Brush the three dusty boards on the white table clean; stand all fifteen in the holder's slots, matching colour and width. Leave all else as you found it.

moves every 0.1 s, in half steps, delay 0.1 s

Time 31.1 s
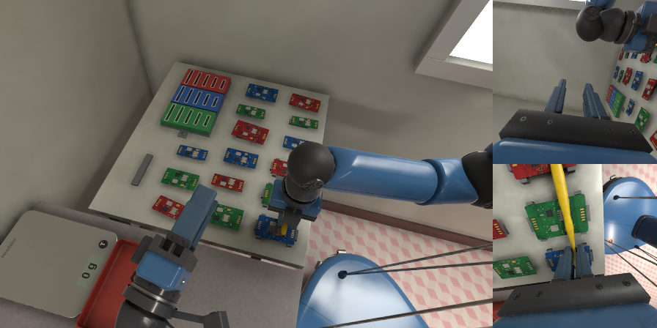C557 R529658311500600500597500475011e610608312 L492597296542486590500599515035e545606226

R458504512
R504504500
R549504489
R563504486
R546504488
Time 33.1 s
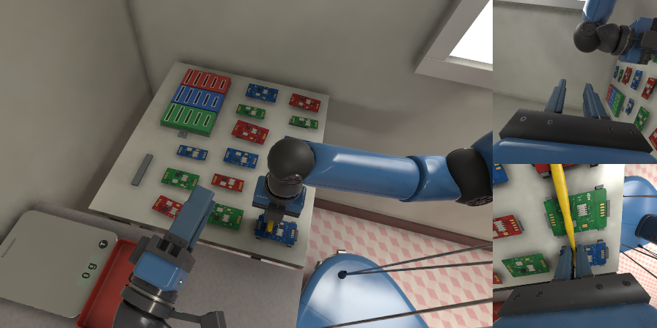C557 R525658312500600500597500475011e603606312 L491598297542486590500599515035e545606226

R552504487
R530504492
hold
R502502499
R502502499
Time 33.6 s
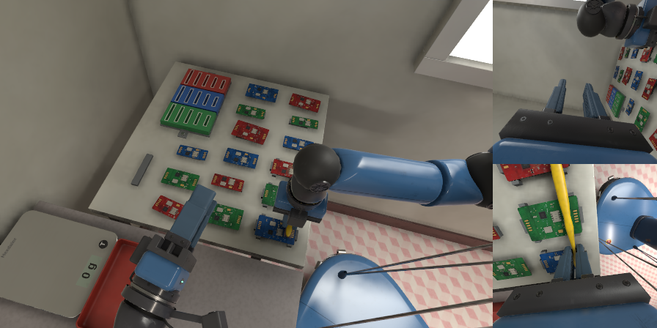C557 R533659310500600500597500475011e613608312 L491598297542486590500599515035e545606226

R502500499
R502484499501502502500
R498466501499504503500
R488450507492516507500
R474440515484534513500
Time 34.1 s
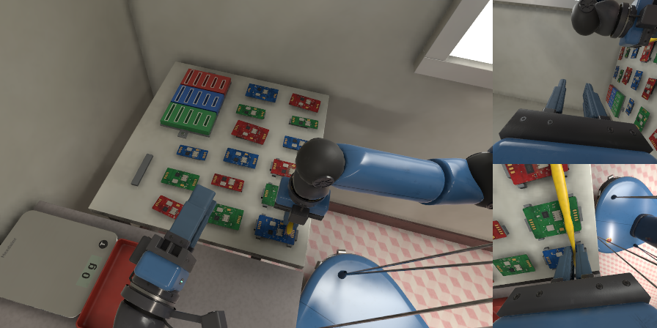C557 R533654310499600499596501472011e613608312 L491598297542486590500599515035e545606226

R458426523473554522500
R443414529462570526500
R437408535450578525500 L502498503
R435408536443580520500 L505498509
R434408537435576515500 L508498514
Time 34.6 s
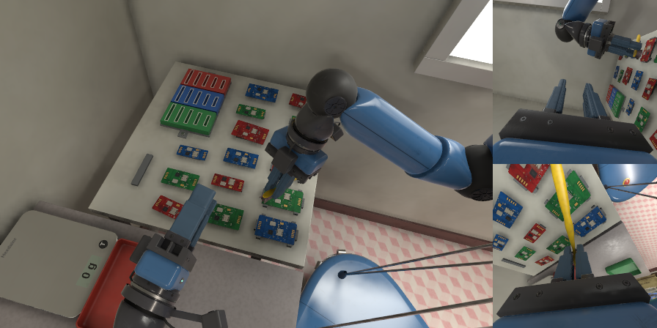C557 R519632318470592474562498422011e609608315 L491598297542486590500599515035e545606226

R434410537429572512500 L509496520
R436412538423566506500 L510496522
R439414538419560502500 L511496524
R439418538417554498500 L511496524
R441422538413548496500 L513496523
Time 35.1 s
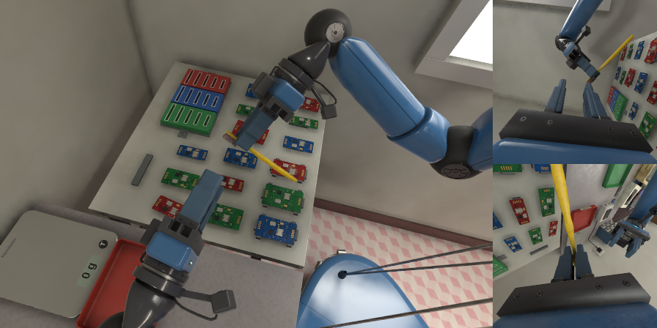C557 R501607328440560447508439421011e602605324 L494597303542486590500599515035e546607227

R448432534419536495500 L513496523
R458444528433524494500 L510496522
R470462521452516497500 L509496520
R482478512471510498500 L509496516
R493488504486504499500 L506498510
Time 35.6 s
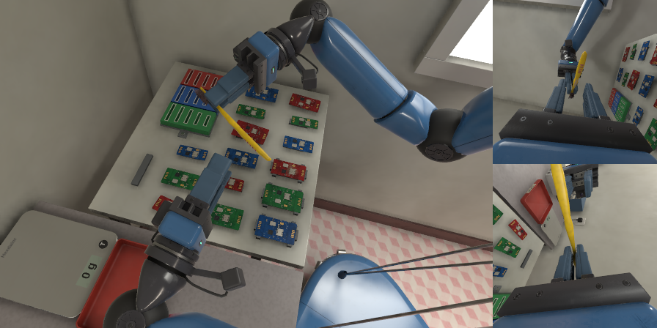C557 R489592336426527438489405472011e596602331 L497596309542486590500599515035e547607229

R500496500 L503500505
hold
hold
L492502482
L483504461
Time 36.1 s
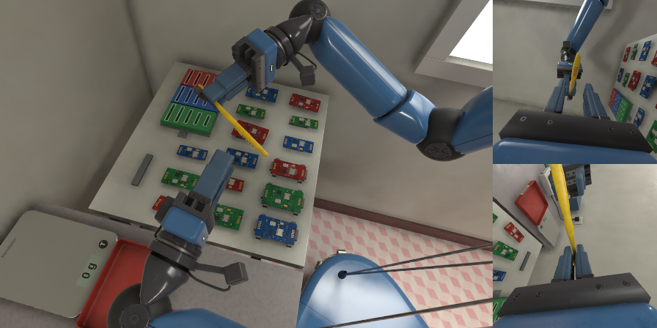C557 R489591337426525438488404476011e596602332 L497596310542486590500599515035e547607229

R504502500505498502500 L474506446
R510510501514496501500 L473508439
R525524504534490504500 L480506456
R543540508556482506500 L491502480
R561558512575472507500 L499500494
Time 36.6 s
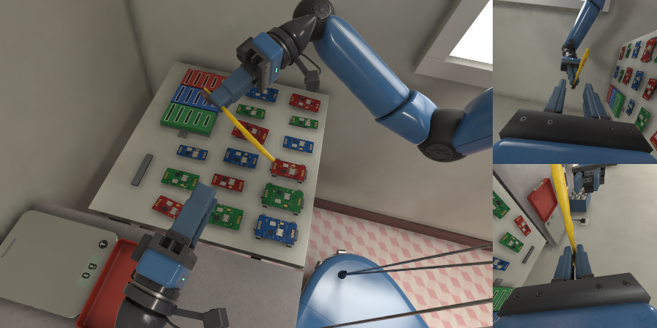C557 R493595337429535439493410457011e597602331 L491598297541486590500599516035e545606227

R573570516585462505500
R576576517586452502500 L500500500
R578580516584444499500
R579582518582436495500
R580586520578430491500
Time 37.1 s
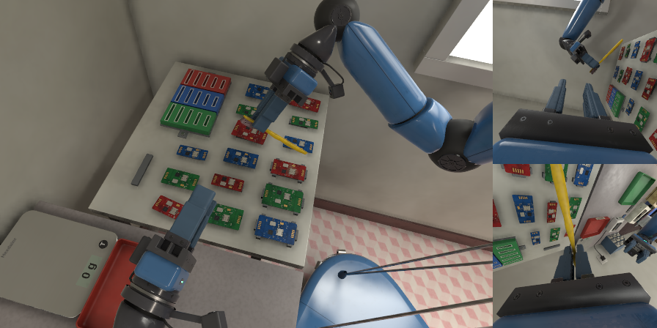C557 R513616342449575457528467410011e603605328 L491598296542486590500599515035e545606226

R581588519570426486500
R581588519563424481500
R580590520555420476500
R577588519549422473500
R563582515537434475500
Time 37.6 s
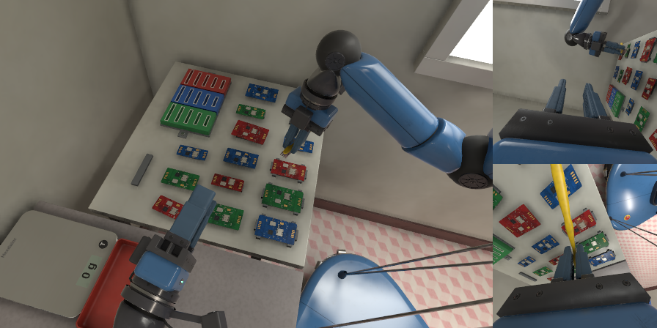C557 R535640348485598486583505445011e610608321 L491598297542486590500599515035e545606226

R545570511523450480500
R526548506513472486500
R511526503506490494500
R503510501
R500502500
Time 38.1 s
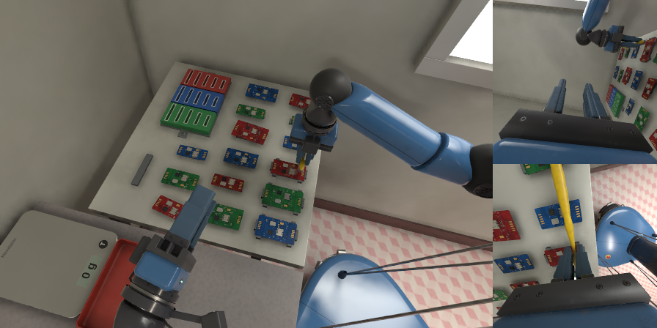C557 R544654350500600500597500474011e615609317 L491598297542486590500599515035e545606226

hold
hold
R500510500500498500500
R500522500
R500524500
R498520501
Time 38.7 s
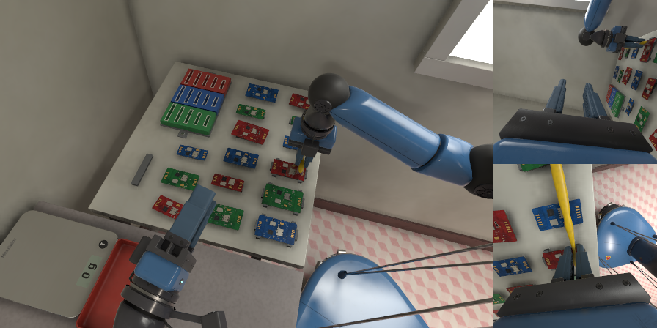C557 R544657350500600500597500475011e616609317 L491598297542486590500599515035e545606226

R498510501
R494504501
R468504509
R441504517
R433506519
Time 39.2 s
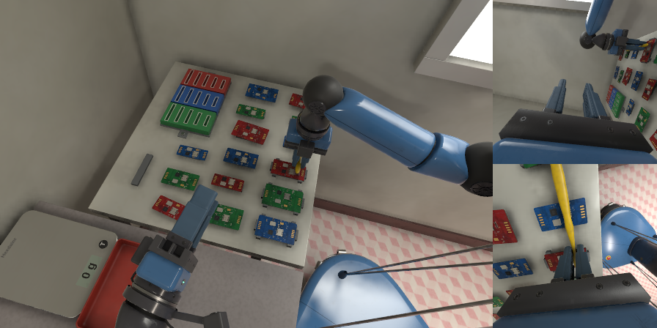C557 R540658351500600500597500475011e613608318 L492597296542486590500599516035e545606226

R456506511
R503506498
R548506487
R562506484
R548506487
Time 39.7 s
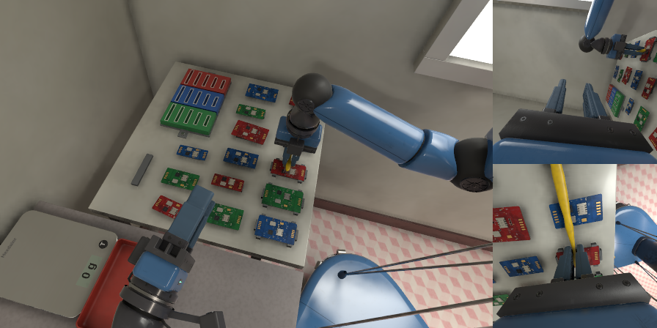C557 R538658352499600500597501475011e609608319 L491598296542486590500599515035e545606226

R500506500
R457506513
R443506516
R458506512
R504506500
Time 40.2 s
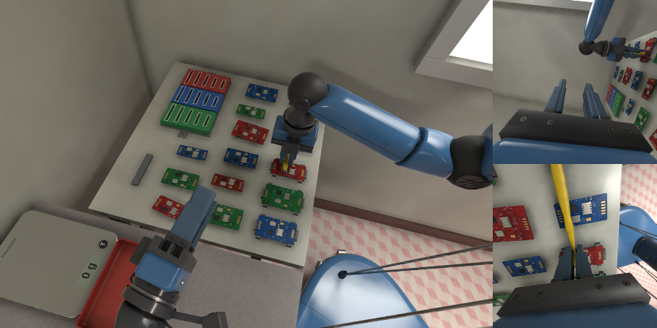C557 R533658353500600500597500475011e607607320 L491598296542486590500599515035e545606226

R546506488
R561506482
R547506485
R500506500
R457506513
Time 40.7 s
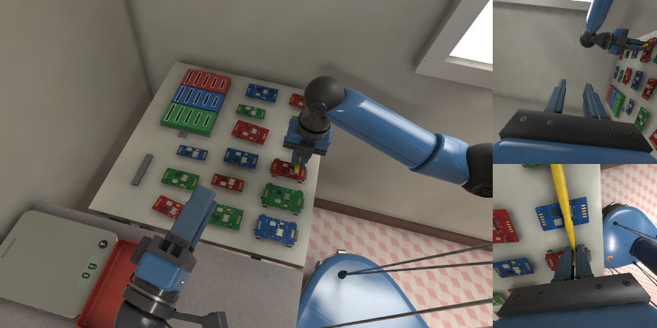C557 R542658350499600500597501475011e614608317 L492598296542486590500599516035e545606226

R443506516
R458506512
R504506500
R546506488
R562506484
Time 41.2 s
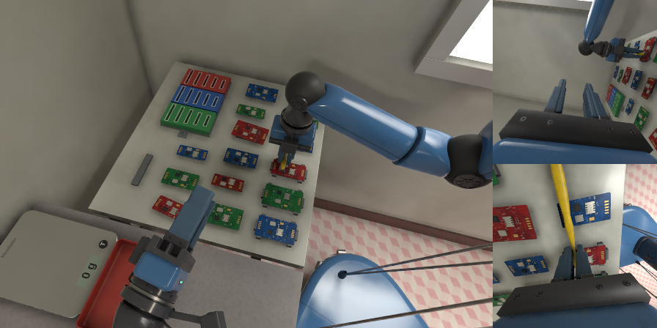C557 R535658353500600500597500475011e606607321 L491598297542486590500599515035e545606226

R548506487
R500506500
R456506511
R443506516
R458506512
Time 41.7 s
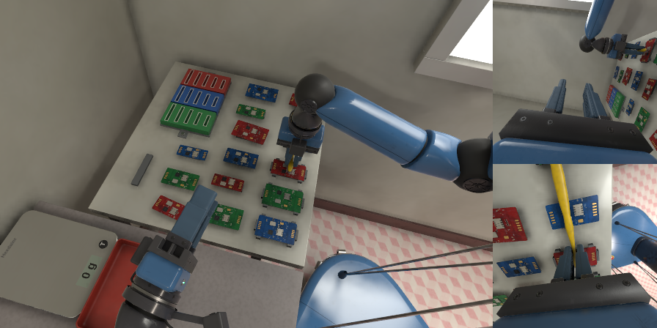C557 R536658352500600500597500475011e610608319 L492598296542486590500599516035e545606226

R503506498
R546506488
R562506484
R553506484
R530506492
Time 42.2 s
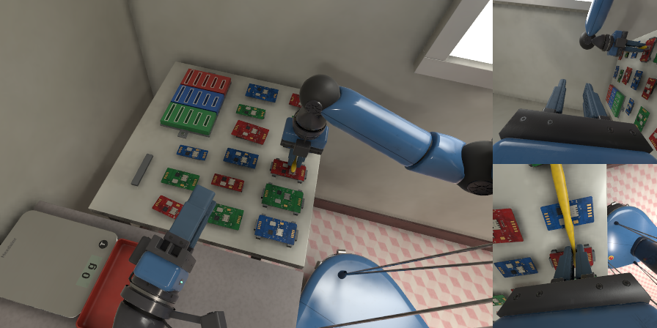C557 R541658351499600500597501475011e612608318 L491598296542486590500599516035e545606226

hold
hold
R502504499
R502502499
R502488499
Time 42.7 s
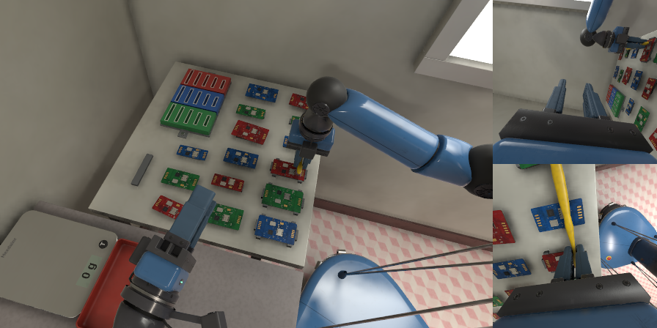C557 R543659350500600500597500475011e615609317 L491598296542486590500599515035e545606226

R499468498498504501500
R484450495492516507500
R468440492484532513500
R449426487471554523500
R432414481460572527500
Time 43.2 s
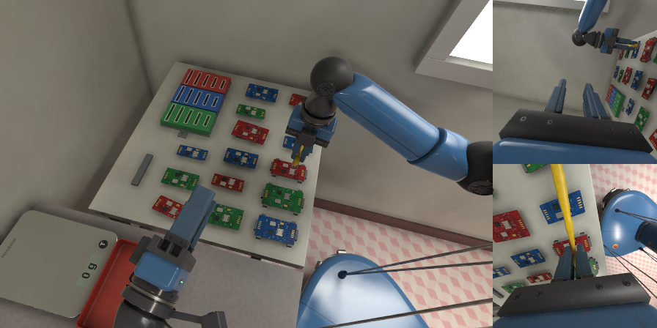C557 R539647349492599492590504458011e613608318 L491598296542486590500599515035e545606226

R423408481449578524500 L502498503
R420406480443578520500 L504498507
R419406478436576517500 L508498514
R420410480429572512500 L509496520
R423412481423566506500 L510496522
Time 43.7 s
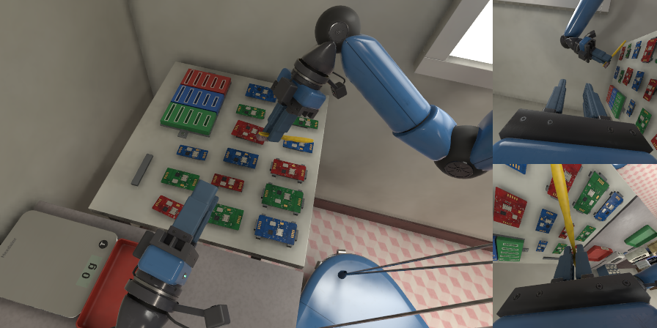C557 R517622343457582462540480410011e605606325 L492597299542486590500599515035e545607227

R423414481419562502500 L511496524
R421418482413556500500 L511496524500498500500
R424422483411548497500 L513496523
R435432486419536495500 L513496523
R448446488433526494500 L511496524
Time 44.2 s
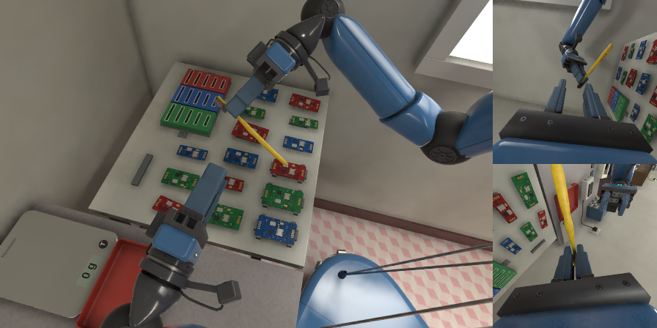C557 R496599338432543441496417444011e599603330 L495596305541486590500599515035e547607228

R464464493451516495500 L510496522
R477478497469508497500 L509498516
R489490497486504499500 L506498510
hold
hold
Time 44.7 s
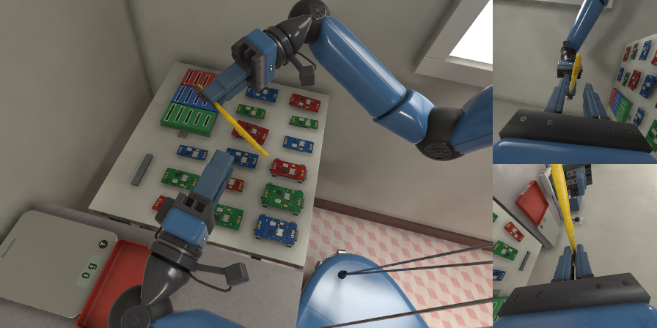C557 R489592336426525437489404475011e596602332 L497596310541486590500599515035e548607229

R500500500500500500500 L500500500
hold
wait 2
R502508499e500510500 L502508499e500510500
R502522499e500524500 L502522499e500524500
R500538500e500536500 L500538500e500536500
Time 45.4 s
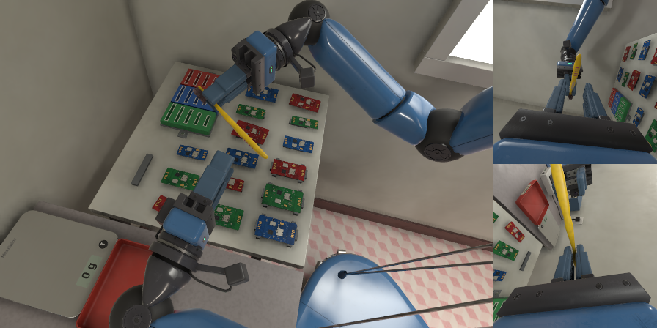C557 R489593336426525437488404475011e596603332 L497597310541486590500599515035e548608229

R498548501e502542499 L498548501e498540501
R500550500e502544499 L500550500e500542500
R500546500e502542499 L500546500e500542500
R500540500e500540500 L502540499e500540500
R502536499e500540500 L502536499e500540500
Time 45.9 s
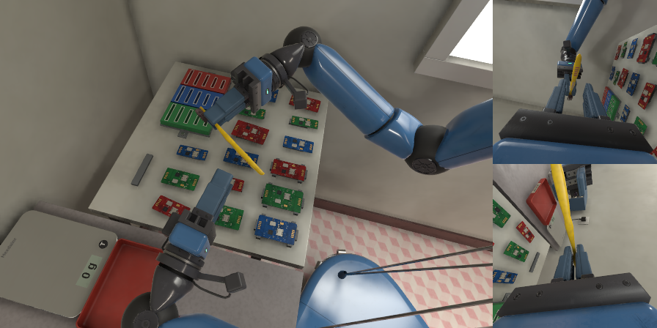C557 R489606337426525437489404475011e596614331 L497610310541486590500599515035e548619229

R502538499e500540500 L500538500e500540500
R500540500e500540500 L500540500e498540501
R500534500e498540501 L500534500e498540501
R500522500e497536502 L500522500e498538501
hold
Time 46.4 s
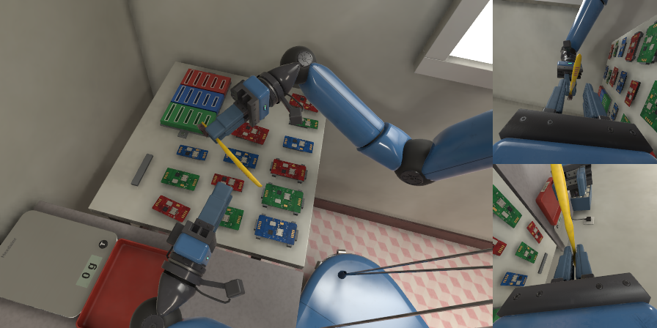C557 R489616336426525437488404475011e596625331 L497620310541486590500599515035e548630229

hold
hold
hold
hold
L508500514
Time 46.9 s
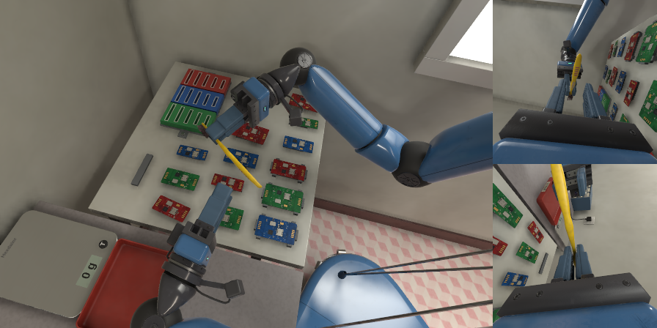C557 R489617336426525438489404475011e596627332 L497621310541486590500599515035e548632229

L514496529498500501500
L520494539498502501500
L522492543
L517494534
L512496521
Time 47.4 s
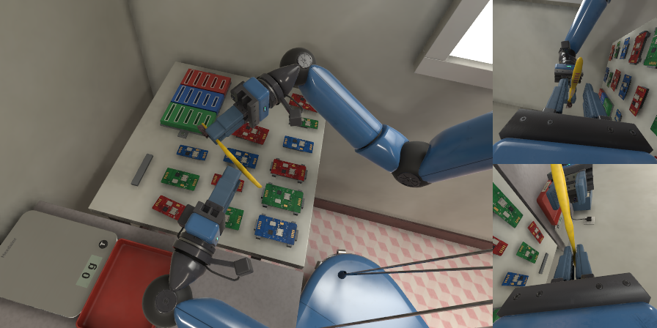C557 R489617336426525437489404475011e596627332 L502619319542487590500599515035e548632231

L505498509
L501500502500500500466
L500500500
hold
hold
hold
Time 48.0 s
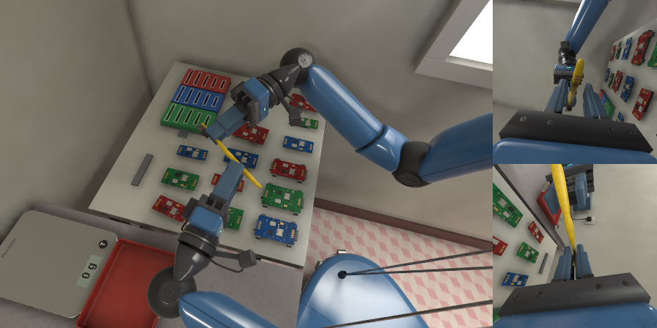C557 R489617336426525437489404475011e596627332 L502619321542487590500599515031e549632231

hold
hold
hold
R500500500500500500526
hold
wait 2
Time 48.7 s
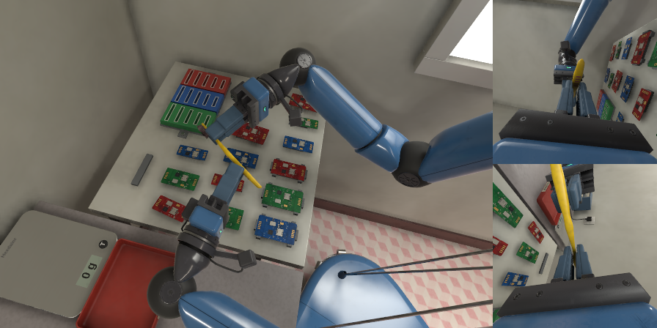C557 R489617336426525437488404475017e596627332 L502619321542487590500599515012e549632231

hold
hold
R504498503
R516494512
R530490525 L500500500
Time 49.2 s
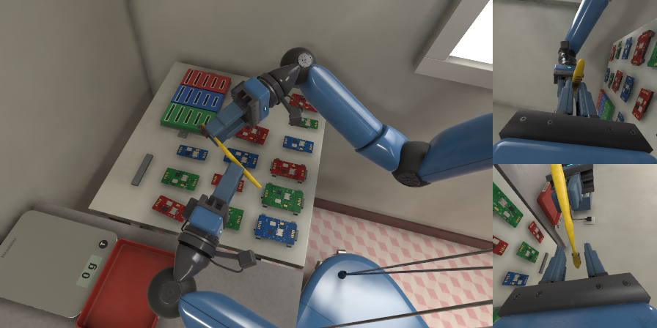C557 R490616337426525437488404475037e596627332 L502619321542487590500599515012e549632231

R546484538 L495502503498498505500
R558480546 L488504507496498514500
R556482547 L468510513491494533500
R548484542 L448518522485492552500
R542486534 L433528528480494566500
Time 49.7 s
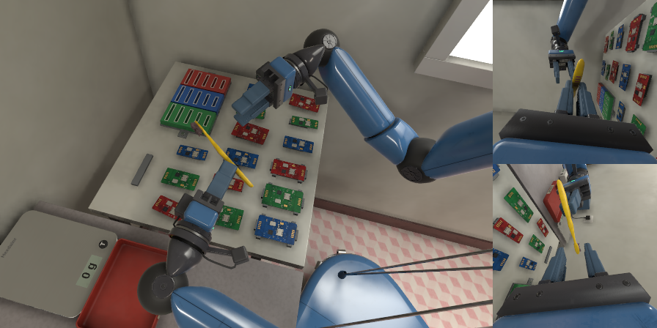C557 R503612348426525438488404475037e600628335 L497621323540499592481598509012e546631233

R536488528 L423534529476496575500
R521492518 L418538530473502579500
R509496509 L418540530471510580500
L417544528469516577500
L416548526467520573500
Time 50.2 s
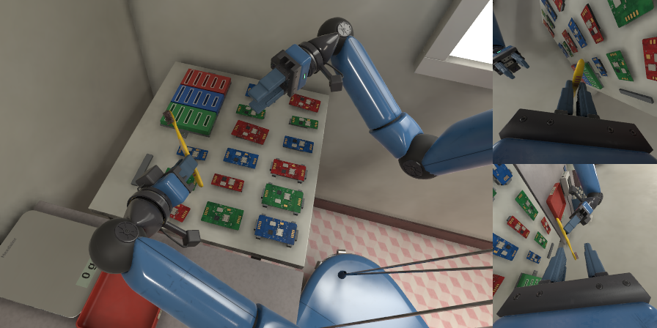C557 R509610354426525438488404475037e602628337 L476631331527546585421561493012e529624242

L415550524465526572500
L417552523461530570500
L419552522460534564500
L422552520460536556500
L438552516467530544500
